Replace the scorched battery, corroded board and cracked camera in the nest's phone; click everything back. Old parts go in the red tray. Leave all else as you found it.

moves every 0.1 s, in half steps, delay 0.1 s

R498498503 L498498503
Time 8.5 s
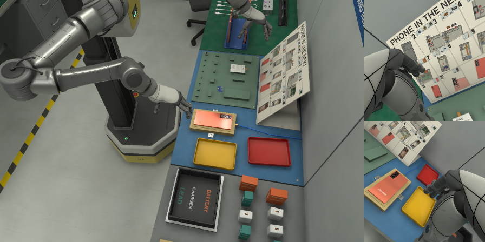C555 R477707404500600501600500493104t509490633i525612635m507613635r489613631e363649396 L568710506500600500400500507104t509510633i525388635m506387635r489387631e525646594

R498492503 L498492503
R498480503e504482498 L499480502e501484496
R497468500e504466498 L497468500e500472497
R497466500e504464498 L496466502e501468496
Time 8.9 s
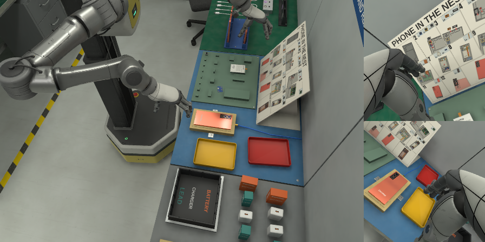C555 R477704404500600501600500493104t509490633i525612635m507613635r489613631e363648396 L568707506500600500400500507104t509510633i525388635m506387635r489387631e525645594

R498478503e504478498 L496478502e501480496
hold
hold
hold
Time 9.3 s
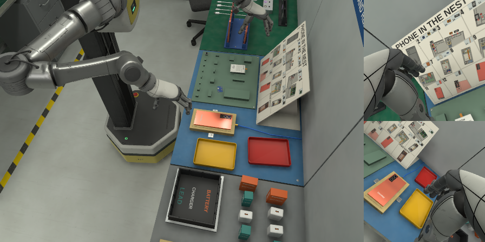C555 R477701404500600501600500493104t509490633i525612635m507613635r489613631e363643396 L568703506500600500400500507104t509510633i525388635m506387635r489387631e525640594

hold
hold
L498498503 B500498498
B501492493
B502483486
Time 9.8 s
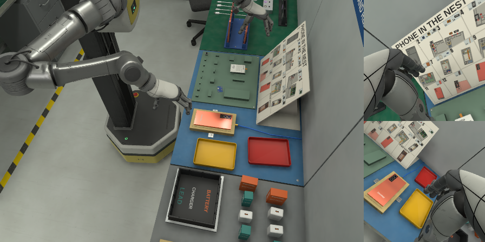C555 R476701404500600501600500493104t509490633i525612635m507613635r489613631e363643395 L568703506500600500400500507104t509510633i525388635m506387635r489387631e526640593

B503474479
B503466472
B504458466
B504452461
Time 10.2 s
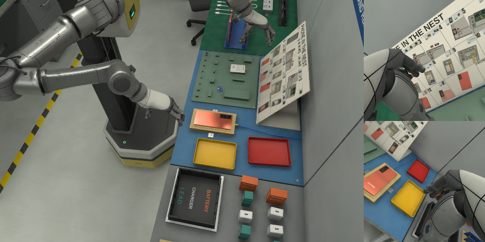C555 R468701389500600500599500487104t509490633i525612635m507613635r489613631e355643388 L566703485500600500401500513104t509510633i525388635m506387635r489387631e529640575

B505447456
B505444453
B505442452
B504440451
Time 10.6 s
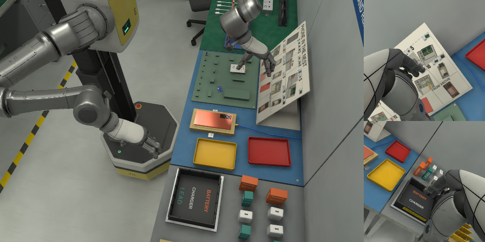C555 R448701359500600501597500474104t509490633i525612635m507613635r489613631e335643372 L557703441500600500403500526104t509510633i525388635m506387635r489387631e532640535

B504440451
B504443452
B505446454
B505450459
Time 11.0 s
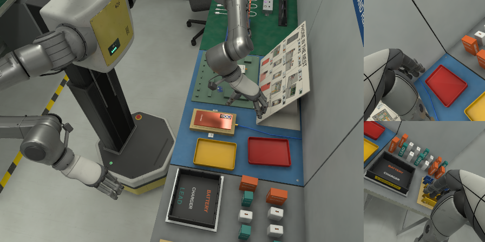C555 R420701328500600501592500460104t509490633i525612635m507613635r489613631e310643359 L540703394500600500408500540104t509510633i525388635m506387635r489387631e530640491

B504456464
B503464469
B503472476
B502480484
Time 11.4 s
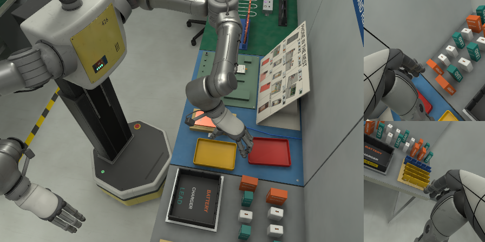C555 R396701308500600501587500450104t509490633i525612635m507613635r489613631e291643350 L523703359500600501413500550104t509510633i525388635m506387635r489387631e524640458

B501488491
hold
hold
hold
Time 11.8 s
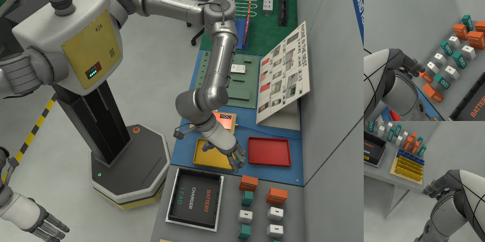C555 R389701303500600501585500447104t509490633i525612635m507613635r489613631e285643348 L517703350500600500415500553104t509510633i525388635m506387635r489387631e521640448

hold
hold
hold
hold
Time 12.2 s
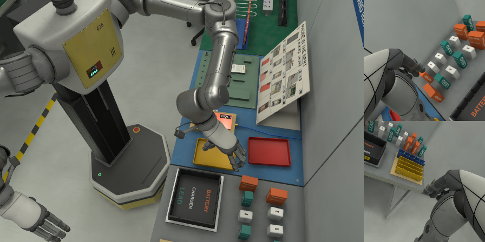C555 R389701303500600501585500447104t509490633i525612635m507613635r489613631e285643348 L517703351500600500415500553104t509510633i525388635m506387635r489387631e521640448

hold
hold
L496498502499500502500
L487500501496500509500
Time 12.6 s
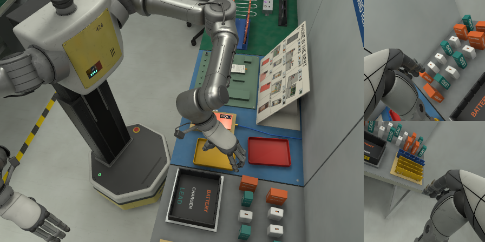C555 R389701303500600501585500447104t509490633i525612635m507613635r489613631e285643348 L517703351500600500415500553104t509510633i525388635m506387635r489387631e521640448

L478502499492500519500
L468502500486500527500e510518517
L458498497481498538500e513518524
L447488495475496549500e516528533
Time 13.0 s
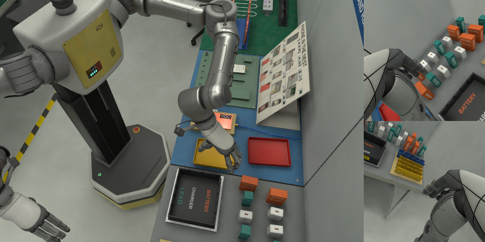C555 R389701303500600501585500447104t509490633i525612635m507613635r489613631e285643348 L512704350487599494416492553104t509510633i525388635m506387635r489387631e522643450

L439478493471494558500e517538539
L436464494467490567500e516548543
L435450496463484577500e516556553
L440434499462478588500e514560556
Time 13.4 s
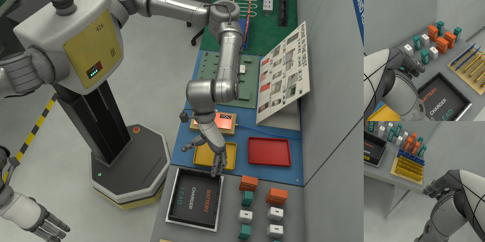C555 R389701303500600501585500447104t509490633i525612635m507613635r489613631e285643348 L498699347450583474421469553104t509510633i525388635m506387635r489387631e526650458

L449424503466472601500e509572557
L461420507473464611500e502580556
L478424511482460622500e497584557
L496436517492456634500e490590556
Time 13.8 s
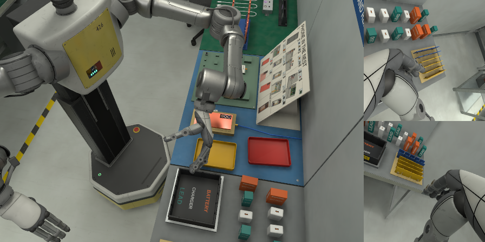C555 R389701303500600501585500447104t509490633i525612635m507613635r489613631e285643348 L485681345420524445446432550104t509510633i525388635m506387635r489387631e528663471

L521454519502454643500e481598555
L547476521509454651500e474600555
L576500524514454654500e468598556
L603522531515452652500e464592558
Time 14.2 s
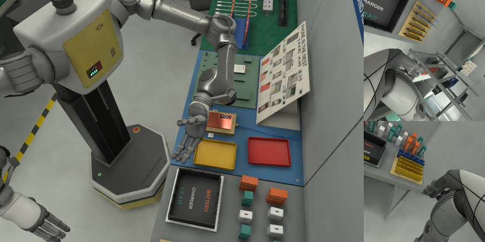C555 R389701303500600501585500447104t509490633i525612635m507613635r489613631e285643348 L491668347459455421519411542104t509510633i525388635m506387635r489387631e525680483

L628542541515448645500
L646560554517444636500
L651576570516442626500e466556562
L643592586517442615500e466548562
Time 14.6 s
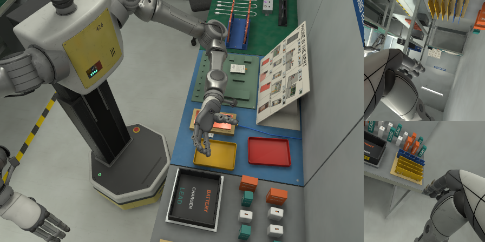C555 R389701303500600501585500447104t509490633i525612635m507613635r489613631e285643348 L521676355542466416576462553104t509510633i525388635m506387635r489387631e519695496

L622606601522444604500e469538561
L594612610525448596500e473528559
L561614614527456590500e474522558
L530610614529462584500e475518553
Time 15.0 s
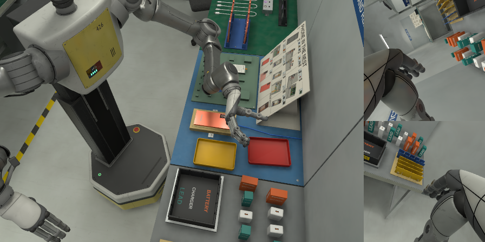C555 R389701303500600501585500447104t509490633i525612635m507613635r489613631e285643348 L549701376575528441560508580104t509510633i525388635m506387635r489387631e513702510

L499604612531470578500e477514550
L474592606531476573500e479510547
L457578599530482568500e480506542
L446562591528488561500e482502539
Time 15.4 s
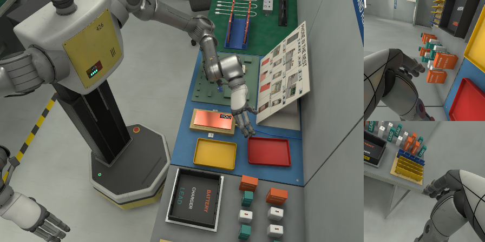C555 R389701303500600501585500447104t509490633i525612635m507613635r489613631e285643348 L550726400554578468532516593104t509510633i525388635m506387635r489387631e508706521

L440548582526492553500e486500534
L441536573524494546500e489498529
L443524563521498539500e490498525
L450516553519500533500e492498519
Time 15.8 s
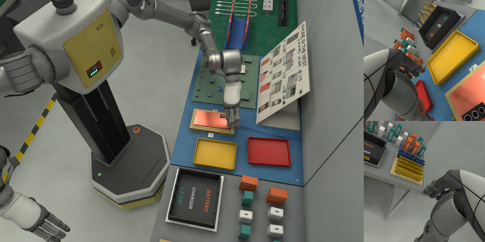C555 R389701303500600501585500447104t509490633i525612635m507613635r489613631e285643348 L536738419521597487520509597104t509510633i525388635m506387635r489387631e504706530

L461510541514500525500e495498514
L472504529509502519500e498498510
L482502519506502512500e499498504
L490500510
